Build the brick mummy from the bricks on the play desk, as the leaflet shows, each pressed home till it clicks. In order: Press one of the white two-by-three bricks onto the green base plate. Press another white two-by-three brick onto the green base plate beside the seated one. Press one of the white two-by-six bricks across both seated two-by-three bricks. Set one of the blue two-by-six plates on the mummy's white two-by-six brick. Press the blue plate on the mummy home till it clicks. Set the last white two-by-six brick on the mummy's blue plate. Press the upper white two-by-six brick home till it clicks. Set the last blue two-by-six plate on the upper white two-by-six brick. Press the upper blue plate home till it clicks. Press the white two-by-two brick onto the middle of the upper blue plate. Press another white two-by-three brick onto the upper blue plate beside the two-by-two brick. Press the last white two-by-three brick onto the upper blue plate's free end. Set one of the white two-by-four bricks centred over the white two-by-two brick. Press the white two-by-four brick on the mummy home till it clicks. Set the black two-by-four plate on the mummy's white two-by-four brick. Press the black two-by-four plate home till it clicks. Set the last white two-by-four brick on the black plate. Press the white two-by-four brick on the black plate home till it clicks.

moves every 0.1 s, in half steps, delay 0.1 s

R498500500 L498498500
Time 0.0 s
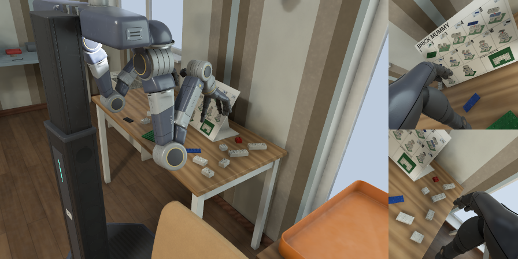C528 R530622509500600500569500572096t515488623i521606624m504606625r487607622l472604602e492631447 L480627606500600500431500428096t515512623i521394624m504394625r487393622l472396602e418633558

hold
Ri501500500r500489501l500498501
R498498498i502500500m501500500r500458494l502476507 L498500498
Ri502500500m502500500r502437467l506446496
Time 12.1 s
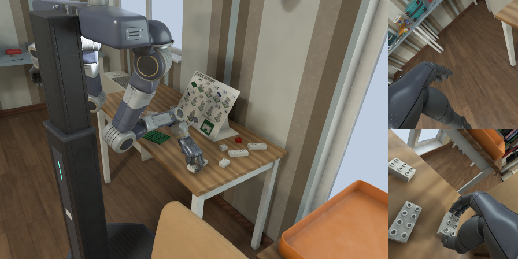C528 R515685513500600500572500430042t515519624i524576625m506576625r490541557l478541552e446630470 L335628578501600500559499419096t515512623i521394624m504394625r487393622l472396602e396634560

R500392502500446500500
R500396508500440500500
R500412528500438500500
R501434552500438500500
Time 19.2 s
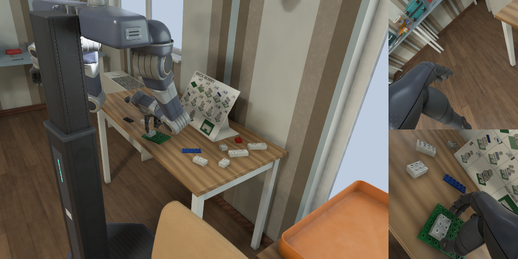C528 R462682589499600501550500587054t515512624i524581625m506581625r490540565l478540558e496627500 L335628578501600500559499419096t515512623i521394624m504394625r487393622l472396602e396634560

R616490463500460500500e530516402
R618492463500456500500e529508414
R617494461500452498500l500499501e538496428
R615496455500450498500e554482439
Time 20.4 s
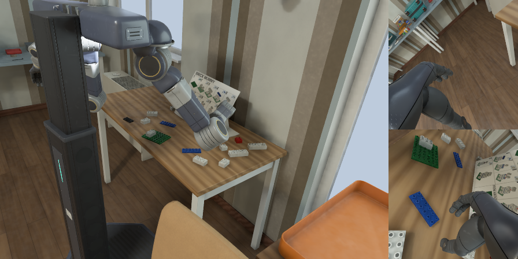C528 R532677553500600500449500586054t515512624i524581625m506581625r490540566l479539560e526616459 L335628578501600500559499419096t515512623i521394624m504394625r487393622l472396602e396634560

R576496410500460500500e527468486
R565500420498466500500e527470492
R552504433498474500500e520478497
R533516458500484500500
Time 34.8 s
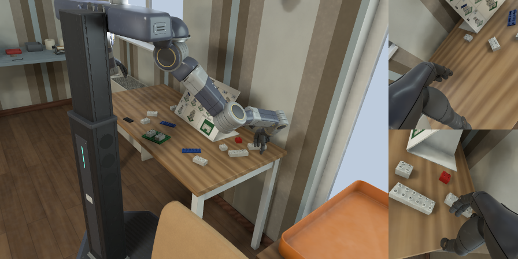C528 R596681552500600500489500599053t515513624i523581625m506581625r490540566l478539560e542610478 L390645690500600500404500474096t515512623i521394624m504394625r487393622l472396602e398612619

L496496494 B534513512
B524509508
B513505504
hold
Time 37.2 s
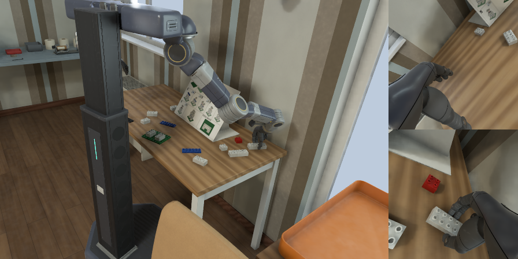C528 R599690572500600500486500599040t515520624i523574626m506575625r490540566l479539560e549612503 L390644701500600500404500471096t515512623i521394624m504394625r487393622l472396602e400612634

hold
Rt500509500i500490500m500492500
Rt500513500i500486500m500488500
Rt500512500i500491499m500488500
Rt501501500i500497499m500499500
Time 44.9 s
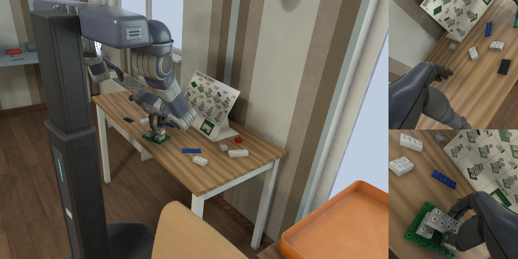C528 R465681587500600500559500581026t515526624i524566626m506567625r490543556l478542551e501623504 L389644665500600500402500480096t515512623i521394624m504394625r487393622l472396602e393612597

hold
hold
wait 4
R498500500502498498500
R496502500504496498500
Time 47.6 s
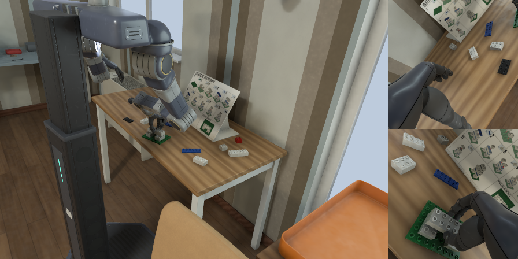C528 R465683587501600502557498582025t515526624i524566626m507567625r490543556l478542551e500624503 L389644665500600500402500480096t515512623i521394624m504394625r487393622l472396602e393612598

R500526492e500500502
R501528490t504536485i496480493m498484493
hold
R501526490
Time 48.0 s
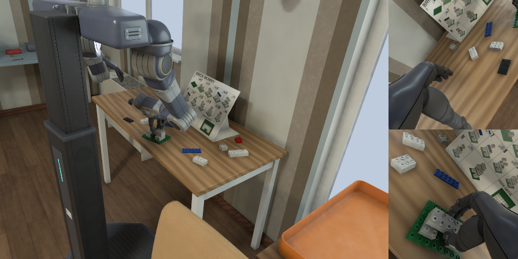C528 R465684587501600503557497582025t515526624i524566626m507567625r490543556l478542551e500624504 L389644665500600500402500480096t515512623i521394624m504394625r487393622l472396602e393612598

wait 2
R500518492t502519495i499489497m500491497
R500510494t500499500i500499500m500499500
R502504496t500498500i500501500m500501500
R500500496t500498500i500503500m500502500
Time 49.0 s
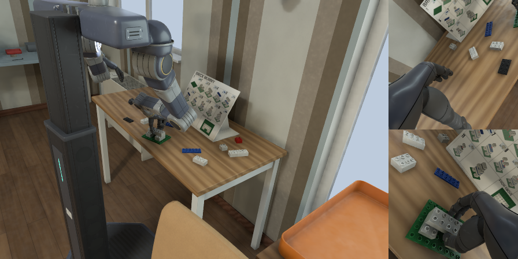C528 R465684587501600501557498582034t514522624i523571626m506571625r490543556l478542551e500624504 L389644665500600500402500480096t515512623i521394624m504394625r487393622l472396602e393612598

Rr500499506l500499503
Rt501500500r500499505l500501504
R500498498i500499501r500499505l501499505
Rr500500502
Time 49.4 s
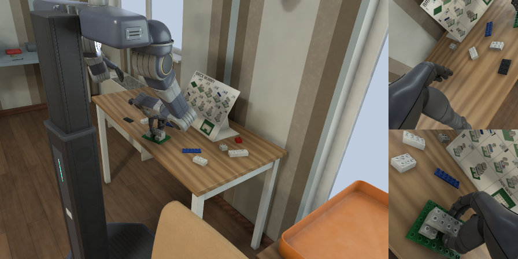C528 R465684587501600501557498582038t515520624i523573625m506572625r490541563l478540555e500624504 L389644665500600500402500480096t515512623i521394624m504394625r487393622l472396602e393612598

Rr500500502
hold
R500492498
R500480498
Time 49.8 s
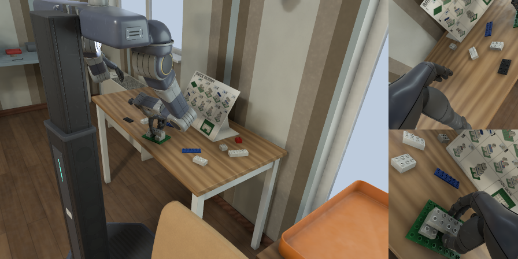C528 R465684587501600501557498582037t515520624i523572626m506572625r490540566l479539559e500624504 L389644665500600500402500480096t515512623i521394624m504394625r487393622l472396602e393612598

R500468498
R500460498
R500468498
R500484498
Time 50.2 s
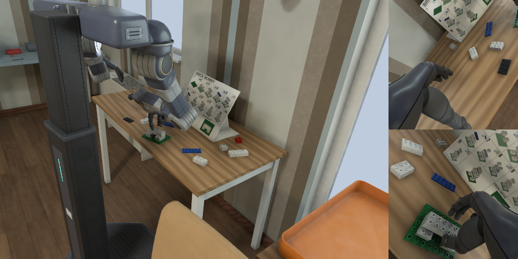C528 R465677587501600502557498582037t515520624i523572626m506572625r490540566l479539559e501623504 L389644665500600500402500480096t515512623i521394624m504394625r487393622l472396602e393612598

hold
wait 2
Rt500500501i500502500
Rt500493502i499510502m500492496
Rt500481502i496522501m499479480
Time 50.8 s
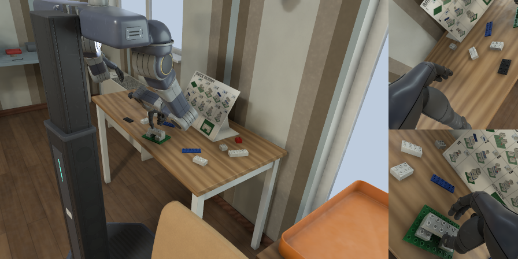C528 R465676587501600501557498582038t515520624i523574626m506572625r490540566l479539559e501623504 L389644665500600500402500480096t515512623i521394624m504394625r487393622l472396602e393612598

Rt500474499i493527498m500473461
Rt500475497i494522496m501481457
Ri495512497
Rm500498490
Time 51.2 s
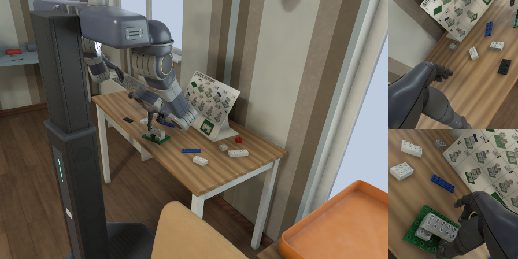C528 R465676587501600501557498582066t515492624i517603625m506544581r490540566l479539559e501623504 L389644665500600500402500480096t515512623i521394624m504394625r487393622l472396602e393612598

Rm500500496
hold
R511496491500498500500t500513502i500492502
R529494478500492500500t500512502i500489502e524504471
R550494461500486500500t500513500i500488501e534514440
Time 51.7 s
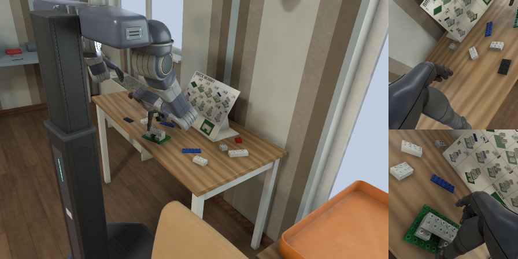C528 R466676587501600501557498582068t515490624i515604624m506544574r490540566l479539559e502623503 L389644665500600500402500480096t515512623i521394624m504394625r487393622l472396602e393612598

R569498448498480500500t500509496i500489495e518532397
R576498442498474500500t500510490i500490490e486542375
R569498446500474500500t501512483i501488483e463538382
R565496454500476500500t501509486i501490487e470522406
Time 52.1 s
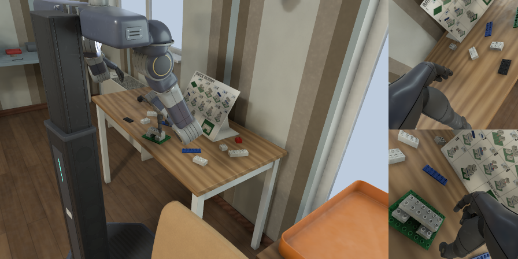C528 R479675577500600500544499590043t515507621i515586621m506544574r490540566l479539559e505629483 L390644665500600500402500480096t515512623i521394624m504394625r487393622l472396602e393612598

R567496456500474500500i501497493e510498428
R575498450500470498500t499501499i500501500e554476435
R584500441498468498500t500506499i501495499m500500499r500500498l500500499e580458435
R588506435498468500500t500501500i500499500m500500501r499500500l500500501e592442433
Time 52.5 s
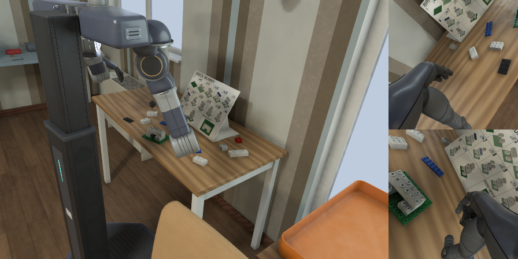C528 R493674568500600502525498597030t516516607i516578609m506544574r490540566l479539559e506630465 L389644665500600500402500480096t515512623i521394624m504394625r487393622l472396602e393612598

R588512433498468502500t500506499i500494498m500500498r500500498l500500499e594426440
R567530448498472502500t500499499i500501499m500500501r500500501l500500501
R540552468498478500500
R517556487500486500500
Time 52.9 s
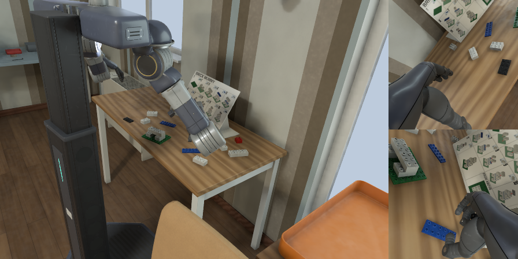C528 R511678555500600500501500600023t516520607i516574607m506544573r490540565l479539559e524616452 L390644665500600500402500480096t515512623i521394624m504394625r487393622l472396602e393612598

R506544496500492500500
R500526498500496500500t500499500
hold
hold
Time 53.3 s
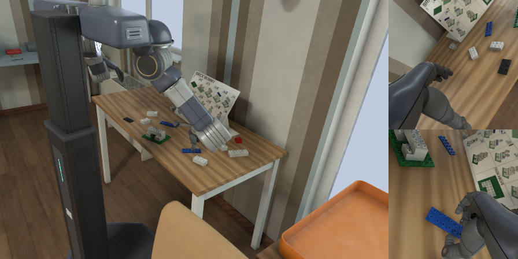C528 R513688554500600500494500600027t516518606i517576607m506544575r490540566l478539560e527614453 L389644665500600500402500480096t515512623i521394624m504394625r487393622l472396602e393612598

hold
hold
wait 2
R498498500
hold
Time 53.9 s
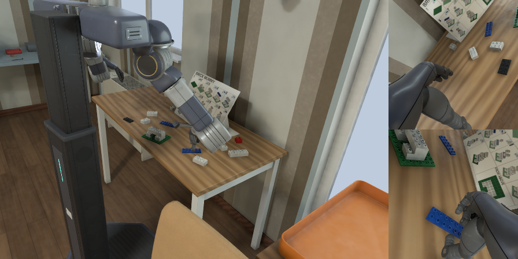C528 R513688554500600500494500600027t516517606i517576607m506544575r490540566l478539560e527614453 L389644665500600500402500480096t515512623i521394624m504394625r487393622l472396602e393612598

hold
hold
R500504502
R498510506
R496512508500498500500
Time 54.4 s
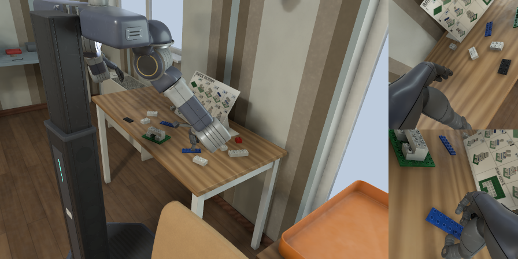C528 R513688555500600500494500600027t516517606i517576607m506544575r490540566l478539560e527615454 L389644665500600500402500480096t515512623i521394624m504394625r487393622l472396602e393612598

R498512508
R500518504
R500526500
R498524498
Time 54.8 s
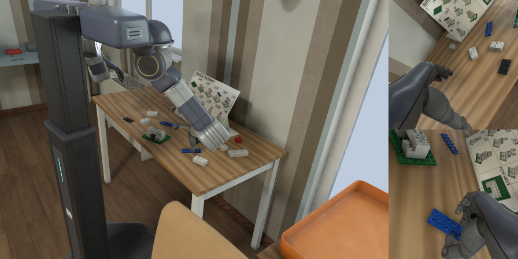C528 R513692556500600500493500600027t516517606i517576607m506544575r490540566l478539560e526616457 L389644665500600500402500480096t515512623i521394624m504394625r487393622l472396602e393612598

R498516498
hold
hold
hold
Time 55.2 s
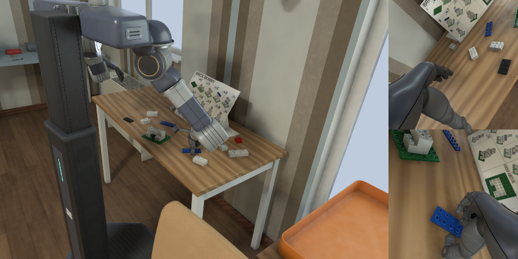C528 R512695556500600500493500600027t516517606i517576607m506544575r490540566l478539560e525617458 L389644665500600500402500480096t515512623i521394624m504394625r487393622l472396602e393612598

Rt501508500i501492500
Rt501512500i501488501
Ri501488501
Rt501507500i501495500
Rt499496499i500498498l500500499
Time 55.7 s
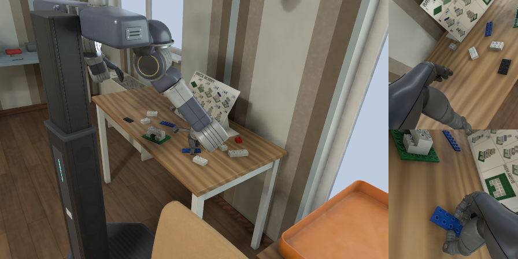C528 R512695556500600500493500600015t517525607i517567609m506544575r490540566l478539560e525617458 L389644665500600500402500480096t515512623i521394624m504394625r487393622l472396602e393612598

Rt500499498i501495497m500500497r500500498l500500498
Rt500502497i501493496r500500497l501500497
Rt501505498m500500497r500500497
Rt500508498i501492498m500500497r500500497l501501497
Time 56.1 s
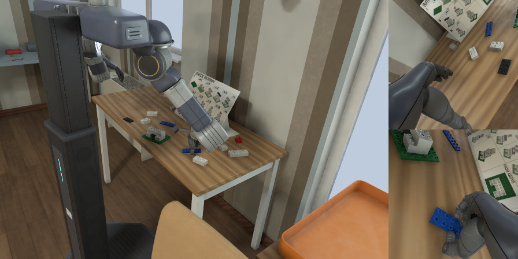C528 R512695556500600500493500600016t517523607i518566607m506544572r490540564l479539558e525617458 L389644665500600500402500480096t515512623i521394624m504394625r487393622l472396602e393612598

Rm500500497r500500497
Rm500500497r500500497l501501498
Ri502490496m500500497r500500497l500500498
hold
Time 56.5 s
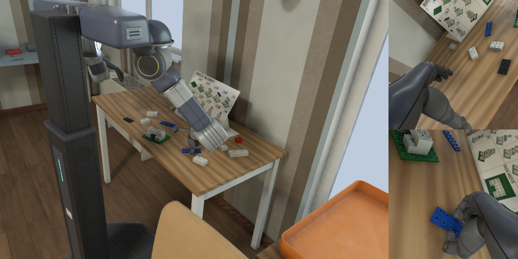C528 R512695556500600500493500600016t517524607i517566609m506544568r490540560l479540555e525617458 L389644665500600500402500480096t515512623i521394624m504394625r487393622l472396602e393612598

R500486498t500506497m500500497r500501497l500500498
R500460498
R481440511m500500497l500501498
R446438533
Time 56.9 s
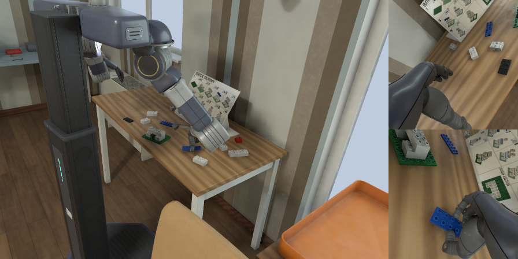C528 R512689557500600500493500600015t517524607i518566609m506544565r490541558l479540553e526616457 L389644665500600500402500480096t515512623i521394624m504394625r487393622l472396602e393612598

R415446553m500501498r499501499
R402456562e468534568
R402462564500512500500e453538573
R408466561502530500500r500501499l500501499e434542572
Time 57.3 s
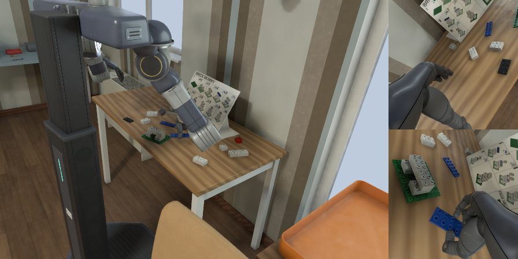C528 R494678568500600500494500600016t517524607i518566609m506545563r490542557l478541551e521621466 L389644665500600500402500480096t515512623i521394624m504394625r487393622l472396602e393612598

R415472553502542500500e435532576
R423476545500546500500e457512586
R427480544500546500500e468496596
R433490544502546500500e468486598
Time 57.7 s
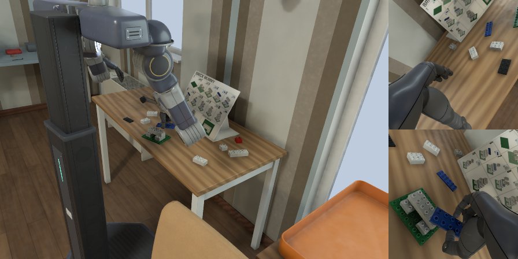C528 R476673580500600499525501597016t517524607i518566609m506545563r490542556l478542551e509628483 L389644665500600500402500480096t515512623i521394624m504394625r487393622l472396602e393612598

R440516536502544500500e457488584
R454536525502536500500
R475544511502524500500
R494538502502512500500
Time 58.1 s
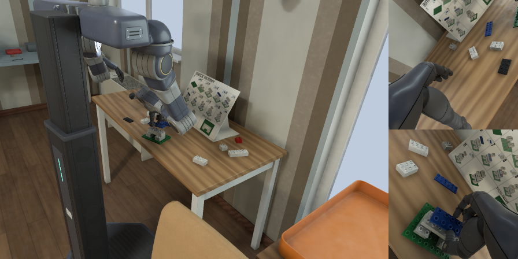C528 R465677587500600499552501585016t517524607i518566609m506545563r490542556l478542551e500625500 L389644665500600500402500480096t515512623i521394624m504394625r487393622l472396602e393612598

R500520496502504500500
R500504496
hold
hold
R498500498502500502500
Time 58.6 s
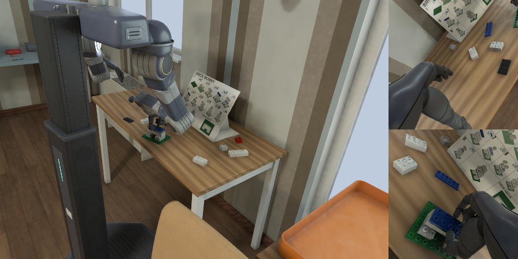C528 R465681587500600500555500583016t517524607i518566609m506545563r490542556l478542551e498626501 L390644665500600500402500480096t515512623i521394624m504394625r487393622l472396602e393612597

R498502498502502504500
R500504498
R500506498
R500506496
